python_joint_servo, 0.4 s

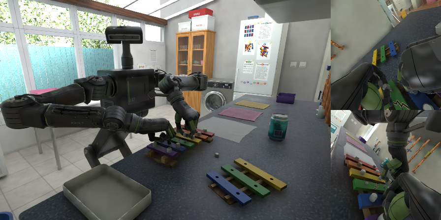R joints 64 78 -72 121 111 -23 -32, 445 -185 52, 29 40 -87, 51 70 50, 0, tips 21 44 80, 17 47 124, 6 44 75, -10 40 66, -22 39 60. L joints 91 0 -86 91 50 -86 80, 487 -130 65, 7 -2 -100, -98 18 -8, 3, tips 18 -33 107, 20 -58 109, 7 -45 63, -10 -43 56, -22 -42 51. Torso joints 365. Base. Camera 813 -672 352, -60 75 -28, 79 62 0
right.servo_j([1.125, 1.363, -1.264, 2.109, 1.935, -0.395, -0.559])
right.gripper.move(0.000)
right.move_thumb(0.021, 0.044, 0.080)
right.move_index(0.017, 0.047, 0.124)
right.move_middle(0.006, 0.044, 0.075)
right.move_ring(-0.010, 0.040, 0.066)
right.move_little(-0.022, 0.039, 0.060)
left.servo_j([1.589, 0.004, -1.499, 1.585, 0.880, -1.508, 1.403])
left.gripper.move(0.003)
left.move_thumb(0.018, -0.033, 0.107)
left.move_index(0.020, -0.058, 0.109)
left.move_middle(0.007, -0.045, 0.063)
left.move_ring(-0.010, -0.043, 0.056)
left.move_little(-0.022, -0.042, 0.051)
torso.move(0.365)
base.move(0.000, 0.000, 0.000)

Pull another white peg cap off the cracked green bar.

right.servo_j([1.110, 1.351, -1.286, 2.095, 1.912, -0.399, -0.563])
right.move_thumb(0.022, 0.044, 0.080)
right.move_index(0.020, 0.035, 0.119)
right.move_ring(-0.010, 0.040, 0.067)
right.move_little(-0.022, 0.039, 0.059)
left.servo_j([1.594, 0.002, -1.492, 1.575, 0.887, -1.508, 1.394])
left.gripper.move(0.000)
left.move_thumb(0.018, -0.040, 0.102)
left.move_index(0.019, -0.049, 0.103)
left.move_ring(-0.010, -0.043, 0.055)
